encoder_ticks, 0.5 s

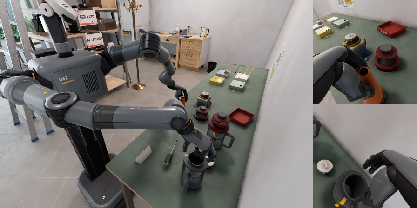R joints 88 11 -70 33 -110 55 -154, 715 127 204, 0 0 -100, 95 31 0, 79, tips 17 -1 123, 28 96 125, 6 93 125, -13 42 60. L joints 111 26 138 115 -42 -48 -70, 405 546 121, 37 -13 -92, -34 -94 0, 34, tips 17 -20 124, 26 -71 125, 6 -71 124, -13 -41 67. Torso joints 729. Camera 821 -255 686, -53 64 -56, 77 64 0
3051,2169,1257,2427,793,2673,297,79,17,-1,123,28,96,125,6,93,125,-13,42,60,3307,2348,3622,3361,1570,1506,1257,34,17,-20,124,26,-71,125,6,-71,124,-13,-41,67,729

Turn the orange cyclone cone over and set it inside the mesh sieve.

3064,2225,1253,2517,795,2709,335,82,17,-3,124,28,96,125,6,96,125,-13,41,66,3307,2348,3622,3360,1570,1506,1257,14,18,-34,121,25,-63,123,6,-63,123,-13,-41,65,729
